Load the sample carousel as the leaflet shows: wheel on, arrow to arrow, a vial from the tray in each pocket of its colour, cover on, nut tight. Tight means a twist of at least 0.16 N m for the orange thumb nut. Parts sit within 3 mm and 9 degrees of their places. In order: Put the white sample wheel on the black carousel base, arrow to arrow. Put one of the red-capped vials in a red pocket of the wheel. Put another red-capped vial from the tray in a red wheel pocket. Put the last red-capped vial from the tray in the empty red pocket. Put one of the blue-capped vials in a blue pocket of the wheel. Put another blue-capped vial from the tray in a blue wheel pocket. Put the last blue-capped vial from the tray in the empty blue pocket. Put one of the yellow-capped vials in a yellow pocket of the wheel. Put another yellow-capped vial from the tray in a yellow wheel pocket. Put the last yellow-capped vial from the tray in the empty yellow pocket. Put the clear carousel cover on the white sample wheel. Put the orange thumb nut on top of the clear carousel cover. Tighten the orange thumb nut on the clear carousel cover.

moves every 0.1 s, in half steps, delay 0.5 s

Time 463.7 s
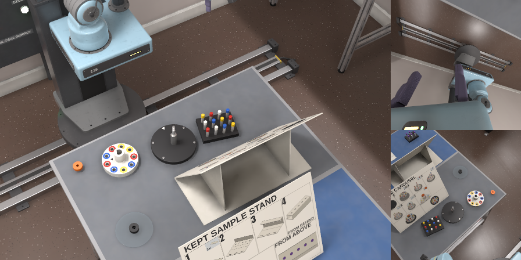C555 R522789577505600502458504409072e465735637

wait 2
R501502498
R500504494503500499500
R501506487
R501508483503500499500e515508491
R503510482503498497500e519510491
R504512476506498496500e520510484
R502514468507498494500e522510479
R502518464507498494500e523512475
R502520460507498494500e525514471
R501520455508498492500e526516468
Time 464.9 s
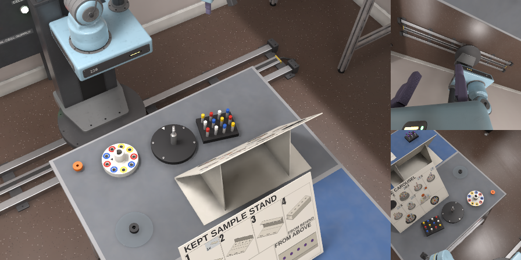C555 R522790575506600503458506409072e466736635

R501522451506498492500e528516464
R499524445506500490500e528518460
R495526439507500488500e528520453
R493528434505498487500e529522447
R491528429504498484500e528522444
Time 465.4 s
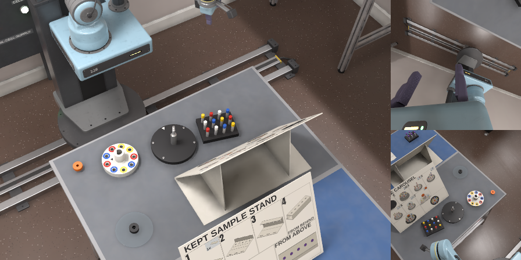C555 R522794566510599510460513409072e473739629

R488528426504500484500e525522439
R484528420503500482500e521524433
R481528416501500481500e518526430
R473530415500500480500e515528428
R469530413498500480500e511528427
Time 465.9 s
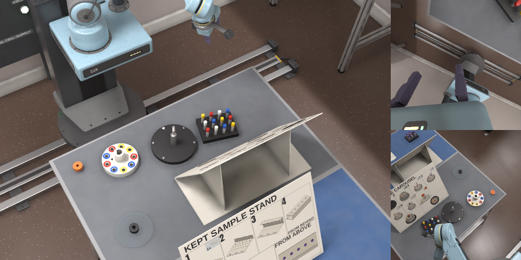C555 R522801550520597516464523410072e481744617

R462530408496502479500e506528422
R458528409493504480500e500528422
R451530410491504479500e496530422
R446528410489504480500e492530421
R442526411489504480500e487528421
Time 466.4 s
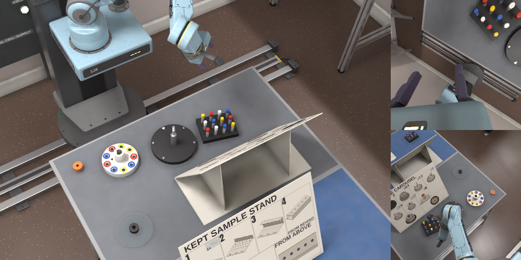C555 R517809528536591519469531410072e486751598

R436526415486506481500e481530421
R432526418485506483500e478528428
R428526422485506485500e474528428
R428524424483508484500e470526431
R428522433482508486500e470526438
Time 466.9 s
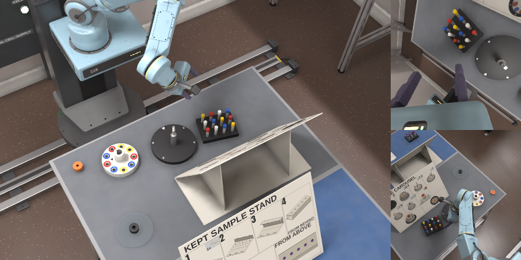C555 R505817503554583512472531409072e486759576

R426520439483508489500e468526441
R426518443485508489500e467524445
R426518448482508490500e465524449
R432516456483506493500e468520456
R436514462485506494500e469520461
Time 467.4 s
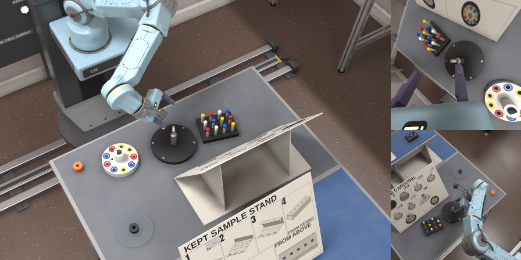C555 R486824480567574498472523407072e479767555

R440514466487506495500e471516466
R447512471488506497500e473514471
R455508477490506498500e476512475
R464508483490506498500e482510482
R469508485492504499500e485508485
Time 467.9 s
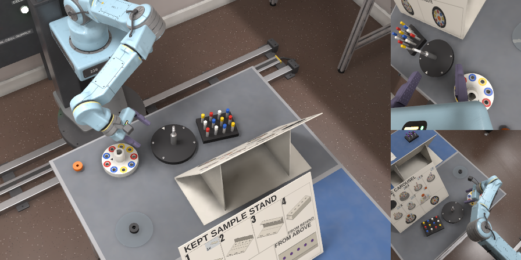C555 R466829465573565482467511406072e470773540

R478504491496502498500e489508489
R487502495498502499500
hold
hold
R501508507500500500478
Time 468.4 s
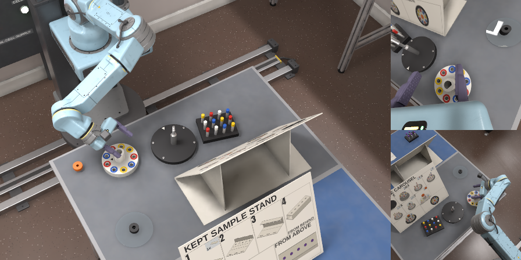C555 R452832457574560471462502408072e463777533

R502520516
R503532523
R504542528500500500481
R503548525
R502546516
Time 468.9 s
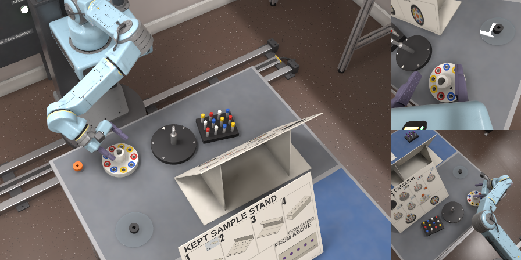C555 R449833456574559468461500408072e461778531

R501542507
R500538504e507526494
R500528504e508522497
R503516503
R501508503
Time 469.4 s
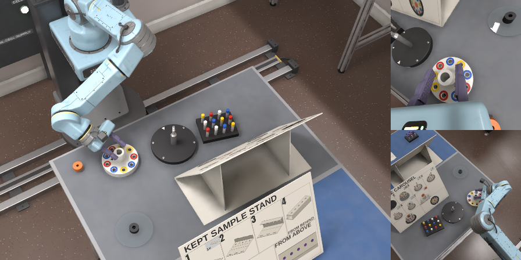C555 R449842462574559468461500408042e464780532

hold
hold
R500500500500500500460
R500500500500500500460
R500500500500500500461
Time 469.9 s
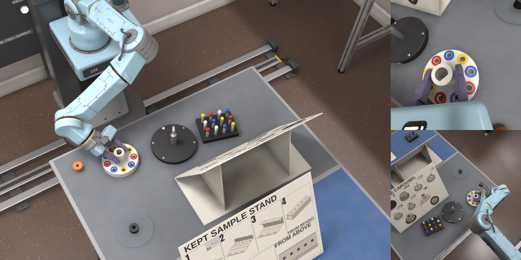C555 R450851463574559468461500408042e465786531

R500500500
hold
hold
hold
hold
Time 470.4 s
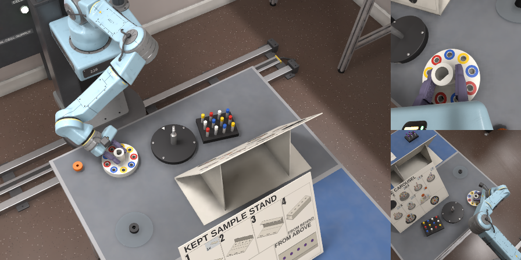C555 R450851464574559468461500408033e465786531

R500488500
R500472500
R501452503500502500500
R502438505500508500500
R504436510500524500500e537474541
R508444516501538498500e564492559
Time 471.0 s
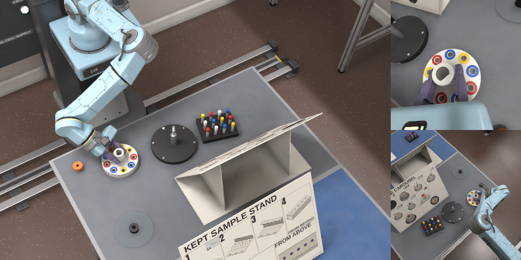C555 R450851464574559468461500408033e465786531

R512456522501546498500
R512462524500550500500
R511466526500550500500
R513468527498550499500
R513468527498550499500e573546589
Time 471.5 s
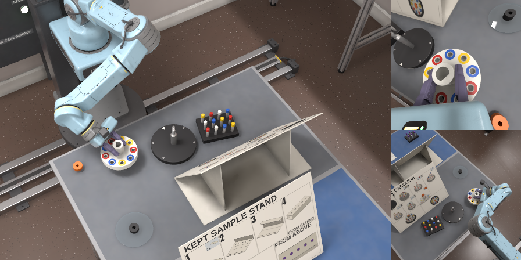C555 R450839465571559462453500412033e469779537

R516468530500550500500
R516468530500550500500
R514470530498550499500
R516474530500548500500
R516476530500542500500e530542573
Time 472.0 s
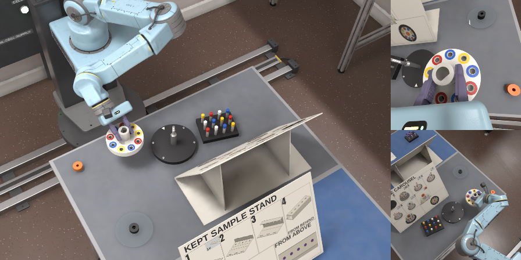C555 R453829471547559435419500442033e489783558

R510480522499530502500e519532549
R506490511499518502500e509514530
R502494505498510499500
hold
hold
